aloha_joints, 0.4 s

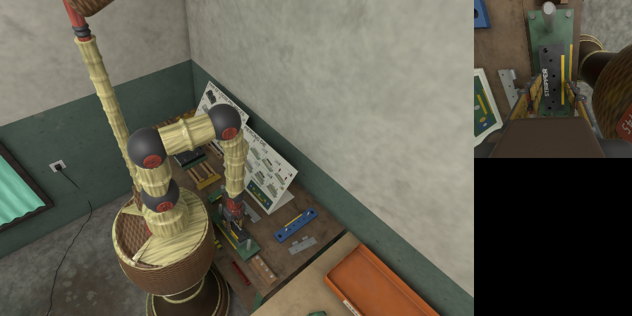R joints 1 1 73 105 50 0 26, 315 -3 900, 1 0 -100, -98 -22 -1, 49. Torso joints 416. Base. Camera 24 -596 2173, 29 58 -76, 91 -42 3
[0.017, 0.018, 1.278, 1.830, 0.878, 0.004, 0.456, 0.37, 0.416, 0.000, 0.000, 0.000]

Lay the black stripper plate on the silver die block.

[0.018, 0.012, 1.324, 1.790, 0.878, 0.005, 0.456, 0.30, 0.416, 0.000, 0.000, 0.000]
